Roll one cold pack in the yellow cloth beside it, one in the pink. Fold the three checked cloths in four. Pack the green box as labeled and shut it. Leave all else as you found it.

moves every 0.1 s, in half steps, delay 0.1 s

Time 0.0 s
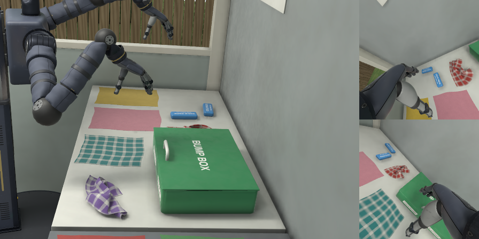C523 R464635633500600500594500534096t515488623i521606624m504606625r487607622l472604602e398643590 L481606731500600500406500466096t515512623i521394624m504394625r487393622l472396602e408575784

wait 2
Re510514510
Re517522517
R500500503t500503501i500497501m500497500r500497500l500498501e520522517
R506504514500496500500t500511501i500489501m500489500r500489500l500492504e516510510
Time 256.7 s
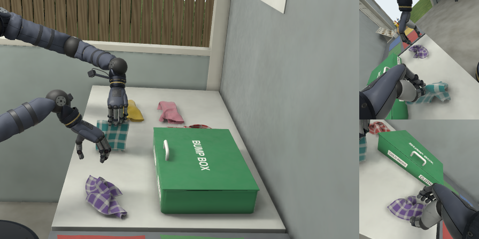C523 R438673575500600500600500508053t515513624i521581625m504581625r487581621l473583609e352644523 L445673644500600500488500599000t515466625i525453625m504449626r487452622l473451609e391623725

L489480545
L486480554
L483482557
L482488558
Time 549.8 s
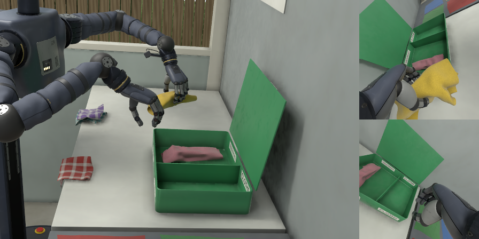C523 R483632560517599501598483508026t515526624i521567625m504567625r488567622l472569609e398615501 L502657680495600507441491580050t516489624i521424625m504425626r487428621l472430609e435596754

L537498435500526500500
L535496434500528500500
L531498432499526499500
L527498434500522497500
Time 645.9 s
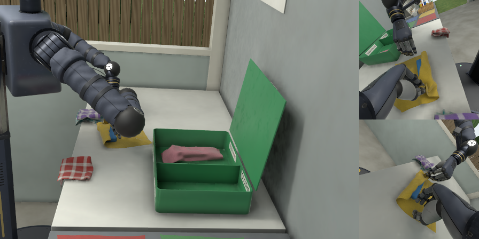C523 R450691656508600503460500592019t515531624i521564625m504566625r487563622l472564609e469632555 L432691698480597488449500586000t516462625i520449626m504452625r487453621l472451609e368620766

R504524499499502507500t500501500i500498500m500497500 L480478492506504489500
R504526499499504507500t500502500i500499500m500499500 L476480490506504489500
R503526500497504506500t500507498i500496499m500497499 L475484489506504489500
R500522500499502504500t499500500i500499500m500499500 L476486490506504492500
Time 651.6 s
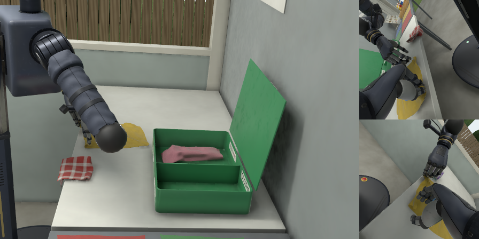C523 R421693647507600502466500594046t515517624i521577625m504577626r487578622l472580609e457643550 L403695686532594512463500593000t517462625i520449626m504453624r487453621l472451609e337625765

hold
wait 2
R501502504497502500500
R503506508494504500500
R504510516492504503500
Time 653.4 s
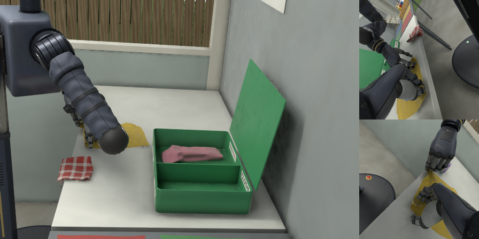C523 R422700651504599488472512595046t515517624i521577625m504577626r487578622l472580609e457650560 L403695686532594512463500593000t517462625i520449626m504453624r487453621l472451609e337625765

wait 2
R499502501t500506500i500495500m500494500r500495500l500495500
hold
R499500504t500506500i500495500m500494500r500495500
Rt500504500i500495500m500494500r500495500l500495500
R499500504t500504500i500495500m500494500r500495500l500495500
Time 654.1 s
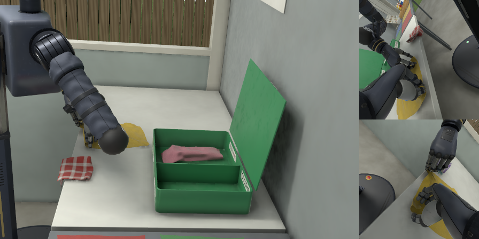C523 R421700652504599488472512595034t515523624i521572625m504571626r487573622l472575609e457650561 L403695686532594512463500593000t517462625i520449626m504453624r487453621l472451609e337625765

Rt500504500i500495500m500494500r500495500l500495500
R500500503t500504500i500495500m500494500r500495500l500495500
R500500503t500504500i500495500m500494500r500495500l500495500
R499500504t500504500i500495500m500494500r500495500l500495500
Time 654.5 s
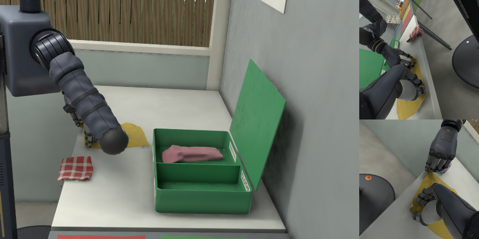C523 R421700652504599488472512595023t515527624i521566626m504563626r487567622l472569609e457651561 L403695686532594512463500593000t517462625i520449626m504453624r487453621l472451609e337625765

Rt500505500i500495500m500494500r500495500l500495500
R500500503i500495500m500494500r500495500l500494500
R500500503t500505500i500494500m500494500r500495500l500494500
R499500504t500505500i500494500m500494500r500495500l500494500
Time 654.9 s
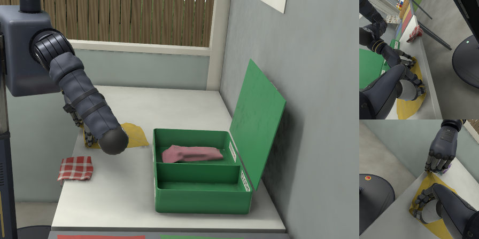C523 R421701653504599488472512595011t515532624i521560626m504556626r487560622l472562609e457651562 L403695686532594512463500593000t517462625i520449626m504453624r487453621l472451609e337625765

Rt500505500i500494500m500494500r500495500l500494500
R499500504t499505500i500494500m500494499r500495500l500494500
Rt499505500i500494499m500495499r500495500l500494500
R499500504t500505500i500493499r500495500l500494500
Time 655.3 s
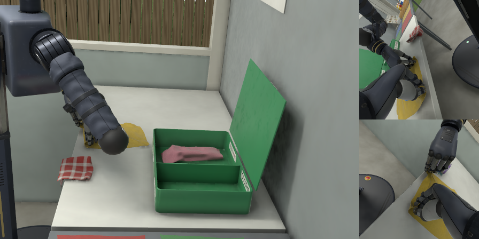C523 R421701654504599488472512595000t515538625i521553626m504549626r487554622l472554609e457652563 L403695686532594512463500593000t517462625i520449626m504453624r487453621l472451609e337625765

Rt500506500r500494500
R499500504t500507500r500495500
Rt500508499
R500500503t501506498i499497499
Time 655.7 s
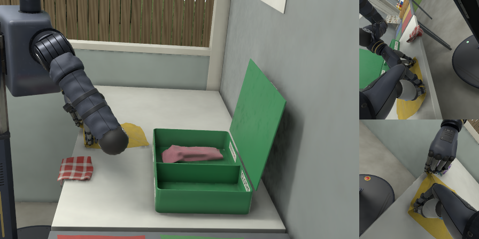C523 R421701655504599488472512595000t514540626i522551626m504547626r487548622l472550609e457652564 L403695686532594512463500593000t517462625i520449626m504453624r487453621l472451609e337625765

R500502503t501512496i499493497m500497498
R497500503t502515495i499491497m500496498
R497500503
Rm501497499
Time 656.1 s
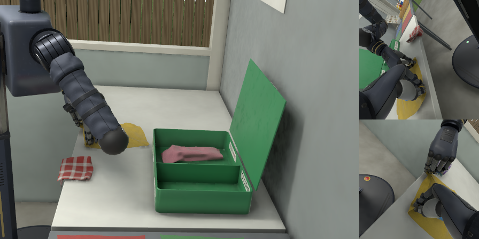C523 R420701655504599488472512595000t514542625i522550626m503547625r487547622l472549609e457653564 L403695686532594512463500593000t517462625i520449626m504453624r487453621l472451609e337625765

R500500503
R500500503
R499500504
R499500504
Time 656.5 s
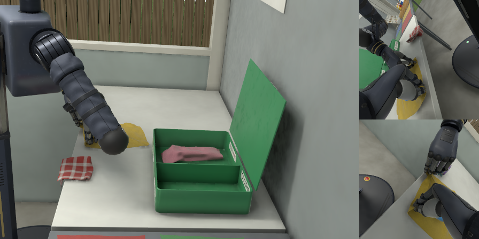C523 R420701656504599488472512595000t514542625i522550626m504547625r487547622l472549609e457653565 L403695686532594512463500593000t517462625i520449626m504453624r487453621l472451609e337625765

hold
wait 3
Rt501510497i499495498m500500499r500503500l499502500
R500496500t501496500i499508501m499512501r500508500l498511501
R500494500501500501500t501480500i500520501m500521501r498528502l499523501
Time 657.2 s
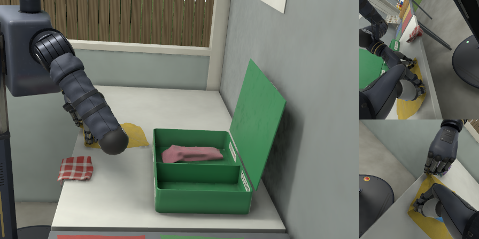C523 R420701656504599488472512595000t514542625i522551626m504547625r487548622l472550609e457653566 L403695686532594512463500593000t517462625i520449626m504453624r487453621l472451609e337625765

R501492499t501476500i500520500m500525501r499530501l500525500
R500490497t500476499i499522499m501517499r501521499l501517499
R500490497501500501500t500488499i499512499m500512499l501509499
R500492497503500500500r501501499l501505499
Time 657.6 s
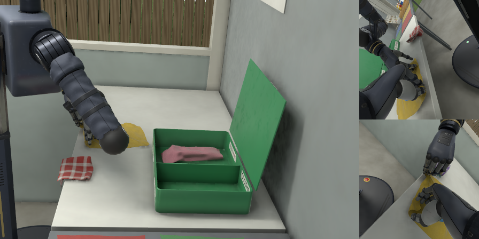C523 R420699656503599489472511595040t515519625i521574626m504572626r487577622l471576610e457653565 L403695686532594512463500593000t517462625i520449626m504453624r487453621l472451609e337625765

R500494497503500500500
R500494497503500500500
R500494497504500501500
R500496497
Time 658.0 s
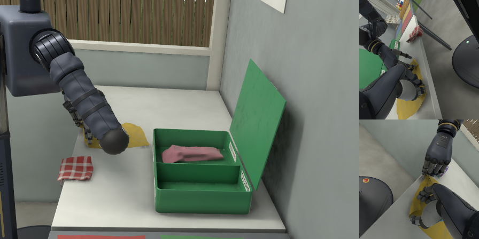C523 R420697656503600491472509595046t515516625i521578626m504577625r488578622l472580609e457652564 L403695686532594512463500593000t517462625i520449626m504453624r487453621l472451609e337625765

R500496497504500501500
hold
R500498497503500500500
R500498497501500501500
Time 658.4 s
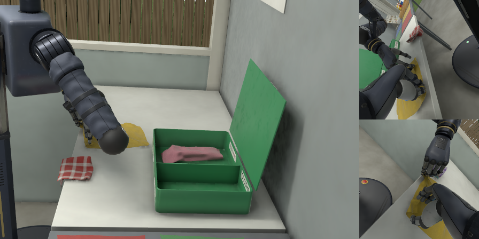C523 R420697655502600494472506596046t515516625i521578626m504577625r488578622l472580609e457651562 L403695686532594512463500593000t517462625i520449626m504453624r487453621l472451609e337625765

R500500497501500501500
R500500500
hold
hold
R500500503t500497500i500503500m500503500r500503500l500503500
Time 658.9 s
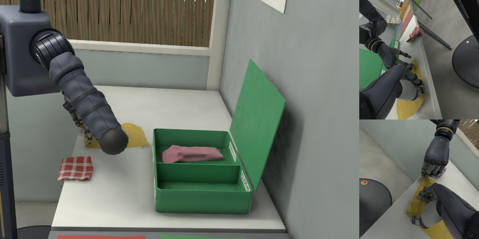C523 R420697655502600495472505596046t515516625i521578626m504577625r488578622l472580609e457650561 L403695686532594512463500593000t517462625i520449626m504453624r487453621l472451609e337625765

R501500507499498499500
R500502511497496500500
R500504514497494500500
R500504511496494499500
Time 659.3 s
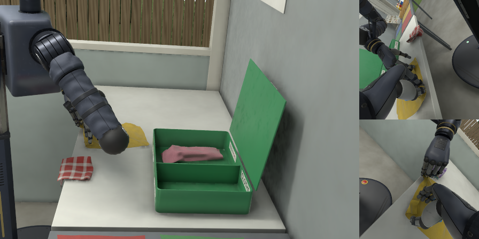C523 R420697657502600494470507595052t515514625i521580626m504580625r487580622l472583609e458651564 L403695686532594512463500593000t517462625i520449626m504453624r487453621l472451609e337625765

R500506508496494499500
R501510504
R500512503
R499512501
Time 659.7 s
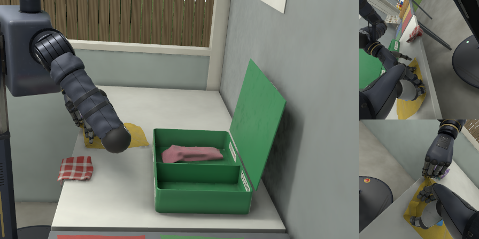C523 R420698658503600492467509594052t515513625i521580626m504580625r487581622l472583609e458652566 L403695686532594512463500593000t517462625i520449626m504453624r487453621l472451609e337625765

R500512500
R500510500
R500508500
hold
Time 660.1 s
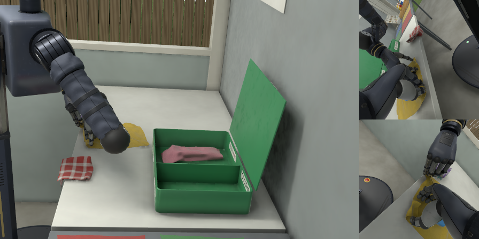C523 R420701658503600492467509594052t515513625i521580626m504580625r487581622l472583609e458653566 L403695686532594512463500593000t517462625i520449626m504453624r487453621l472451609e337625765

Rm500501500
R501504499
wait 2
Rt500505500i500495500m500496500r500495500l500494500
R500504500
Rt500505500i500495500m500495500r500495500
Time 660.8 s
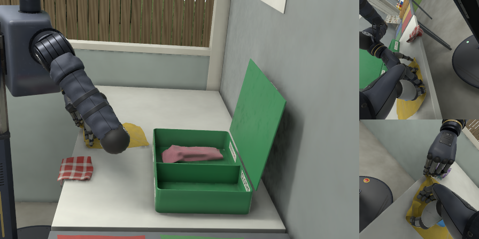C523 R420701659503600492467508594051t515514625i521579625m504579625r488580622l472582609e458652566 L403695686532594512463500593000t517462625i520449626m504453624r487453621l472451609e337625765

Rt500505500i500495500m500495500r500495500l500495500
R501504499t500504500i500495500r500495500l500495500
Rt500504500i500495500m500496500r500495500l500495500
Rt500505500i500495500m500496500r500495500l500495500
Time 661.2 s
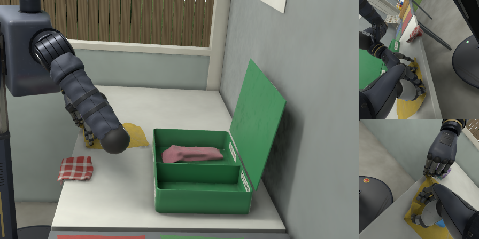C523 R420701659503600492467508594038t515520625i521573625m504573625r488573622l472574609e458653566 L403695686532594512463500593000t517462625i520449626m504453624r487453621l472451609e337625765

Rt500505500i500495500m500496500r500495500l500495500
Rt500505500i500495500m500496500r500495500l500495500
Rt500505499i500495500m500496500r500495500l500495500
Rt500505499i500495500m500496500r500494500l500495500
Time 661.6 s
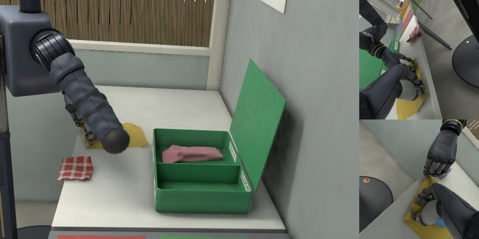C523 R420701659503600492467508594027t515525625i521567625m504568625r488567622l473568609e458653566 L403695686532594512463500593000t517462625i520449626m504453624r487453621l472451609e337625765

Rt500505500i500495500m500496500r500494500l500495500
Ri500495500m500496500r500494500l500495500
Rt500503500i500494500m500496500r500494500l500495500
Rt500505500i500494500m500496500r500494500l500495500
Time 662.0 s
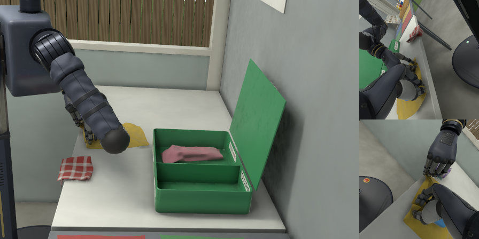C523 R420701659503600492467508594018t515531624i521563626m504563625r488560622l473562609e458653566 L403695686532594512463500593000t517462625i520449626m504453624r487453621l472451609e337625765

Ri500493499m500496500r500494500l500495500
Rt499505500i500492499m500496500r500494500l500495500
Rt500506499i500493499m500495500r500494500l500495500
Rt500505500i500494500m500495500r500494500l500495500
